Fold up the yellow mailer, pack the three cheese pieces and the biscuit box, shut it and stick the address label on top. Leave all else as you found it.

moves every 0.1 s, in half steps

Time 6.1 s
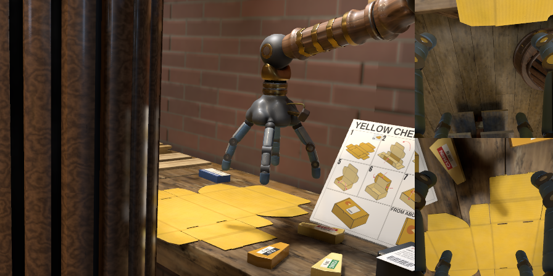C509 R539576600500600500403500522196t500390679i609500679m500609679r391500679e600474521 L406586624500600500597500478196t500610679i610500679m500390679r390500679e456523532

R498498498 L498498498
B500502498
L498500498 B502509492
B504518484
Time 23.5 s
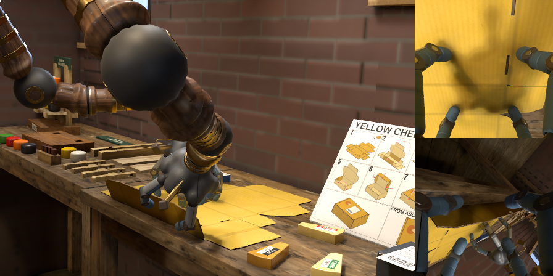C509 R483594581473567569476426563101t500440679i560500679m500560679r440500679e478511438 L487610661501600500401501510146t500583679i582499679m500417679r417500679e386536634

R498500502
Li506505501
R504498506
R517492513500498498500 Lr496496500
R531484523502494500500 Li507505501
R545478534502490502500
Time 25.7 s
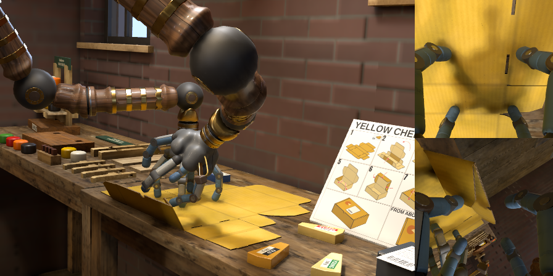C509 R473588608437569537441427535099t500441680i560500679m500560679r440500679e504508483 L487610661501600500401501510146t500583679i583500679m500417679r418500679e386536634

R545430476502526504500e504474434 Lr495495500
R561428484502526502500t500499499e504472444
R576444493500522502500e507476466
R590470503500518502500e508484490 Lr495496500
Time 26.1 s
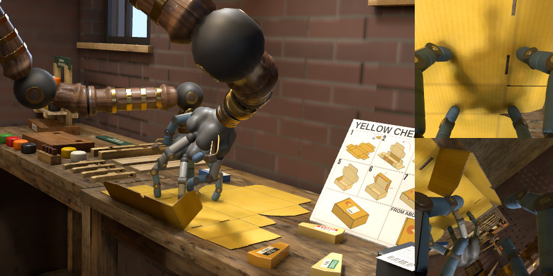C509 R487573604444567549449426544100t500441679i560500679m500560679r440500679e505502471 L487610661501600500401501510146t500583679i582500679m500417679r417500679e386536634

R596498508500514502500e506496510
R598518510500512500500e505502524 Li509506500
R596530510500510500500e505506534
R597532512500508498500e508506544
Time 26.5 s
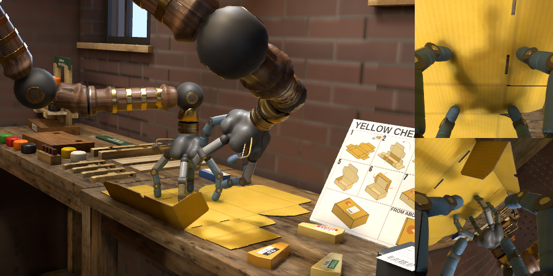C509 R509576606448567554454425549100t500440679i560500679m500560679r440500679e507502475 L487610661501600500401501510146t500583679i583500679m500417679r418500679e386536634

R595538513500508498500e508508552 Li509506500
R591546515500508498500e506508560
R581556517500508498500e504512568
R567562520500508498500e501512572
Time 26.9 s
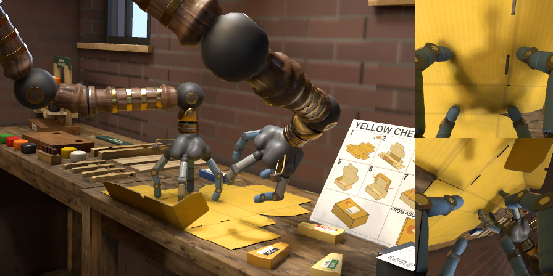C509 R529585609451566557457425550100t500440679i560500679m500560679r440500679e508504488 L487610661501600500401501510146t500583679i583500679m500417679r418500679e386536634

R551556516
R532540513498504498500
R518524507 Lr494496501
R506510504
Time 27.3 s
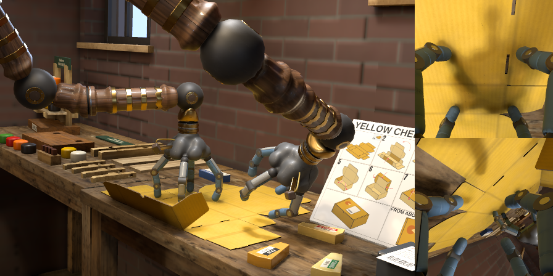C509 R538595612452566558459425552100t500440679i560500679m500560679r440500679e508505499 L487610661501600500401501510146t500583679i583500679m500417679r418500679e386536634

hold
hold
Lr494496501
R500508502
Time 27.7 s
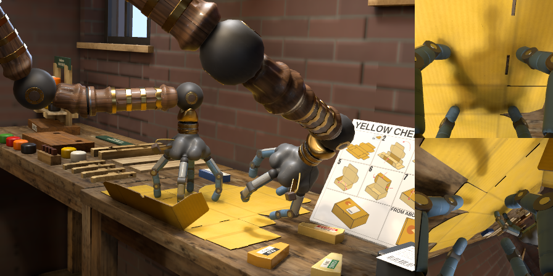C509 R538595612453567558458426552100t500440679i560500679m500560679r440500679e508505499 L487610661501600500401501510146t500583679i585502678m500417679r417500679e386536634

R500524504 Li506503501
R496530508 Li504503501
R492526512 Li504502501
R489516516500500498500 Li503502501
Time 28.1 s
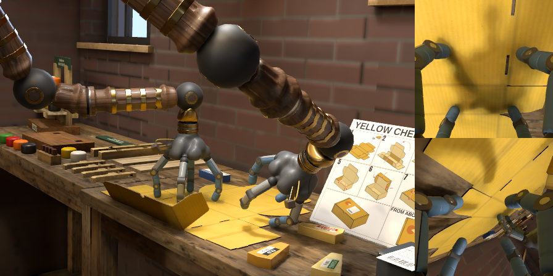C509 R538600613453567558458426552100t500440679i560500679m500560679r440500679e506508504 L487610661501600500401501511146t500582679i586502678m500417679r417500679e386536634

R487506518 Li502501501
R487496515 Li501501501
R488488510t500499501 Li501501501
R490484508 Li501501501
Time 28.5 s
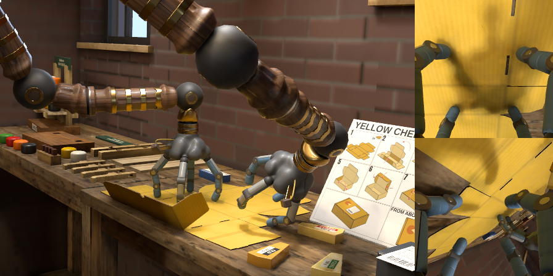C509 R536600615454568557457427553103t500437679i560500679m500560679r440500679e506508504 L487610661501600500401501511146t500582679i586502678m500417679r416500679e386536634

R492478508e508490498 Li500500501
R490472508t500505500 Lr496496500
R488468512t500506499 Li499500501
R485466517t500507499 Li499499502r497496501
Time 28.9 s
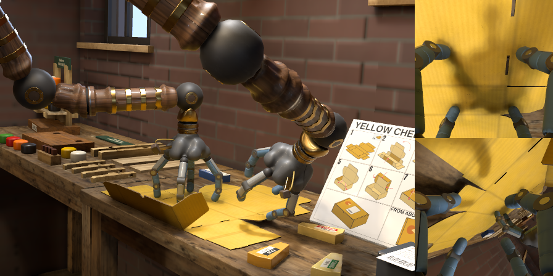C509 R535595616454568557457427553105t500435680i560500679m500560679r440500679e508505501 L487610661501600500401501511146t500582679i585501678m500417679r416500678e386536634

R479462523t500508499 Li498499502
R471460531t500509499
R463462541504498504500t500509499e506492508 Li498499502r498496501
R456470550 Li497499502
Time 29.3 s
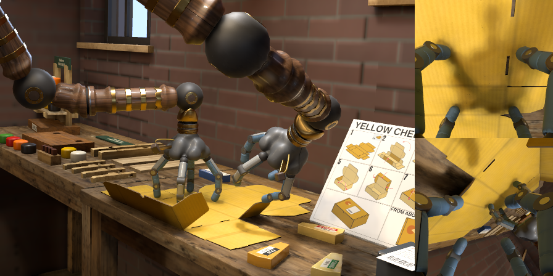C509 R532586620455569556457428554097t500444678i560500679m500560679r440500679e510502499 L487610661500600500401500511146t500582679i585501679m500417679r415500679e386536634

R452480556 Lr499496501
R454492554508500508500t500496502
R462504545517500513500t500492503 Li496499502r499497501
R469514535523500519500t500490503e467544531 Li495499501
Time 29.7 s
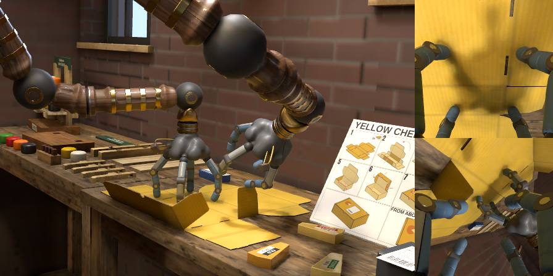C509 R523582632451564559460423549089t500451677i560500679m500560679r440500679e508504504 L487610661500600500401500511146t500582679i586500679m500417679r417499679e386536634

R479520525525500519500t500487503 Li494499501
R483528519521500515500t500484503
R483532519514500511500t500487502 Li493500502r499498502
R481532521508500506500t500493501 Li493499502r500498502
